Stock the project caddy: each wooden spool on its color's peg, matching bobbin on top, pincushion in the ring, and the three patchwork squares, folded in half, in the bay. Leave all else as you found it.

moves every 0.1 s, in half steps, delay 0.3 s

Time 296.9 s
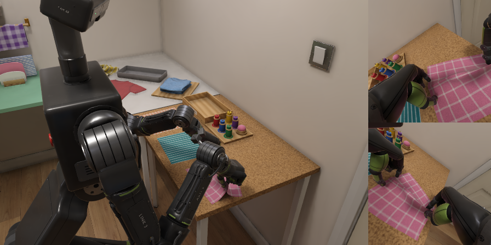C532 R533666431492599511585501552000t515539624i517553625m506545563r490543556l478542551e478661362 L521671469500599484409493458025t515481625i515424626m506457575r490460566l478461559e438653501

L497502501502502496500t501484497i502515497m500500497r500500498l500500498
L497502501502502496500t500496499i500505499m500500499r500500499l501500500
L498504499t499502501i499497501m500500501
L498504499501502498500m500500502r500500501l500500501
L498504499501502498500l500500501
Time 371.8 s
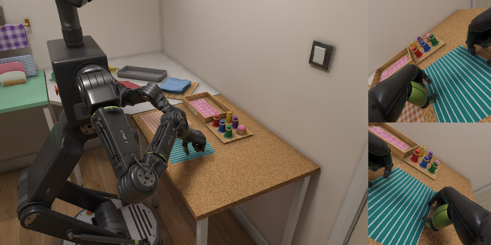C532 R506671484494599513590500543018t515524624i515570625m507543574r490540566l478539560e466630393 L489671522505599487406500467018t515476624i515430625m507456574r490460566l478461560e417653573

hold
R500502500 L499502502
R501512503 L500510504
R499520502 L499516506
R499518502 L498518504
R497512503 L497514501
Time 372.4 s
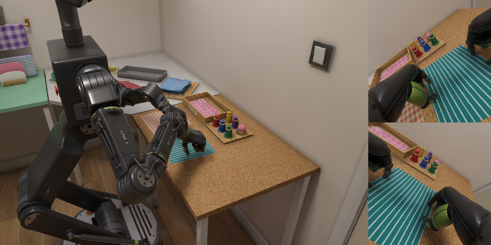C532 R506672484494599513591499542018t515524624i515570625m507543574r490540566l478539560e466631393 L490672522505599487406500467018t515476624i515430625m507456574r490460566l478461560e416653573

R497510501 L498508499
R497508501
R500506500t501500500 L500506500500500500500i500501500
Lt501502501
R499504502i500499500
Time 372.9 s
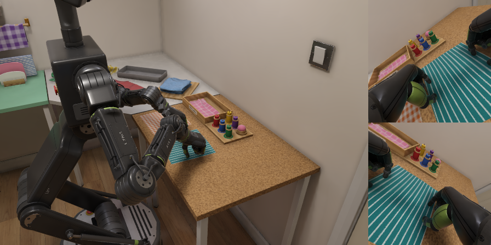C532 R505674484495599513590499543018t515524624i515570625m507543574r490540566l478539560e465632394 L490675522505599487406500467017t514475624i515429625m507456574r490460566l478461560e415653573

L499504502
Rt500503500i500497500l500500499
Rt501507499i501493499m500500498r500500498l501500498
Rt501511498i501490498m500500497r500500497l501500497 L497504501
Rt501510498i501492498m500500497 Lt502502500
Rt501506499i500498499m500500497r500500497l501500497
Rt500494502i499509502m500500502r500500502l500500502
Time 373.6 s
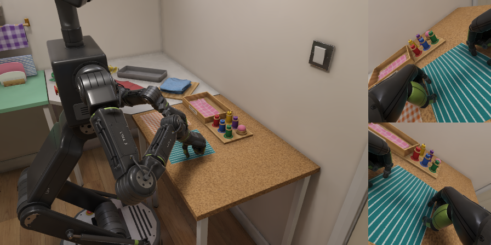C532 R505675484494599513590500543013t515526624i516564624m507543572r490540565l479539558e465632393 L490675522505599487406500467017t514475624i515430625m507456574r490460566l478461560e415653573

Rt500491502i499509502r500500502l500500502
Rt499490502
Rt499491501i499505501m500500502r500500501l500500501
Rt499491501r500500501l500500501 Lt502503501
R499498502t499491501i499504501
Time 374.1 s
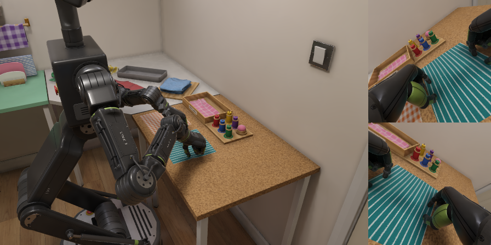C532 R506675485495599513591499543012t516528624i516567625m507543573r490540565l479539559e465632394 L490675522505599487406500467018t515476624i515430625m507456574r490460566l478461560e415653573

Rt499491501
Ri499504500
Rt500501500
R499498502t500503500
hold
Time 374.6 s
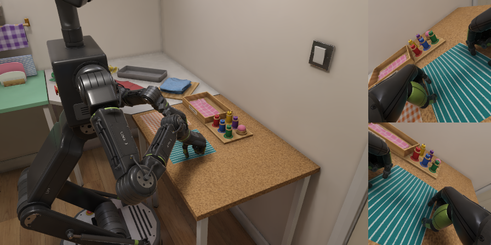C532 R506674485494599513591499542022t515519625i515570626m507543574r490540566l479539559e465632394 L490675522505599487406500467018t515476624i515430625m507456574r490460566l478461560e415653573

Rt500504500i501500500
Ri500498500
Rt500501499i500499500
R498502499501500498500
R496502498
R496502498499500497500
hold
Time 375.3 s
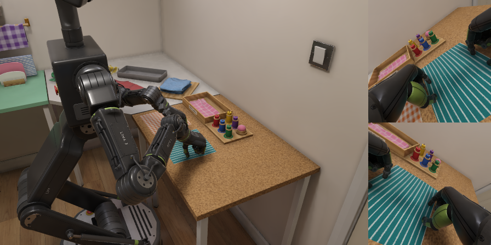C532 R506674485494599513591499542019t515523624i515571625m507543574r490540566l479539559e465632394 L490675522505599487406500467018t515476624i515430625m507456574r490460566l478461560e415653573

Rt500499501
hold
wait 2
Rt499498500
R497498501
R499496502t499497500
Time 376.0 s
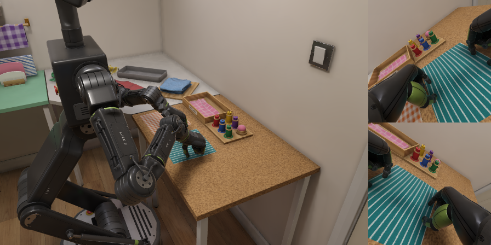C532 R506674484496599513591498542019t515523624i515572625m507543574r490540566l479539559e464632393 L490675522505599487406500467018t515476624i515430625m507456574r490460566l478461560e415653573

R503494503498500504500
R506496505498500505500t500499500 L498502499499500502500
R505498504t500501500 Lt502504500
R501502503499500502500
L497502501
R497502501
Lt499496500i500503500r500500499
